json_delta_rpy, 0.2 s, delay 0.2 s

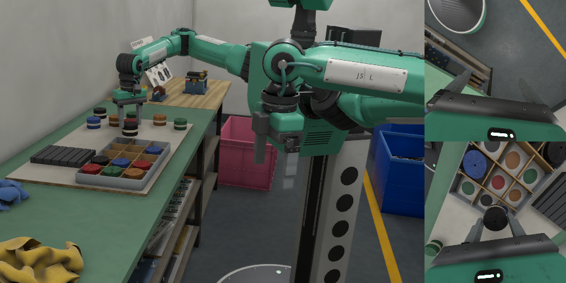R 507 -344 119, 0 0 -100, 95 31 0, 56. L 356 466 268, 0 0 -100, 0 100 0, 110. Base. Camera 726 1153 594, -32 -89 -34, -95 32 5

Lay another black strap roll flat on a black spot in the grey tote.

{"right": {"position": {"x": -8.1, "y": 44.8, "z": 0.0}, "rotation": {"roll": 0.1, "pitch": -0.1, "yaw": 0.0}, "grip": 0.42}}
